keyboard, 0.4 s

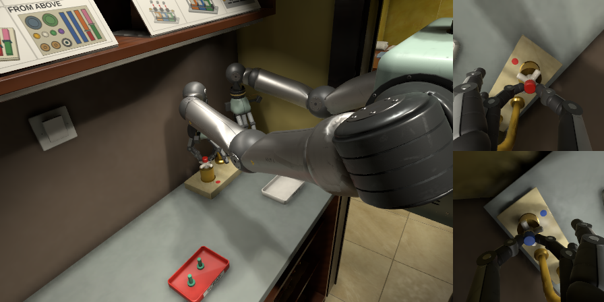R 11 538 1052, 2 100 1, 39 0 -92, 16, tips 0 -16 144, 23 77 145, 0 17 146, -23 78 146. L -125 537 867, 1 100 -1, -99 1 13, 16, tips 0 20 145, 23 -78 145, 0 -13 147, -23 -79 145. Base. Camera 664, -5 51 86, 100 9 0

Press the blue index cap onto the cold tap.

R> a1 x1 thumb 0 -15 6 middle 0 22 10 ring 0 1 0 L> d1 q1 x1 thumb 0 16 6 middle 0 -22 11
